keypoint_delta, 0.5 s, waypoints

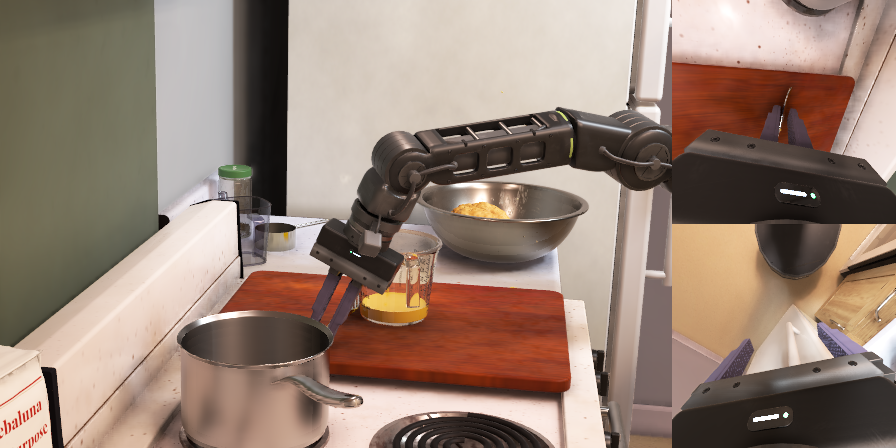R 736 414 2153, 0 100 0, -76 0 -65, 110. L -9 524 1439, -38 92 12, -88 -40 27, 15. Camera 1481, 1 25 97, 100 -2 0

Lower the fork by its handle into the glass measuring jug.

R500500500500500500500500500 L498504501514505495488493503
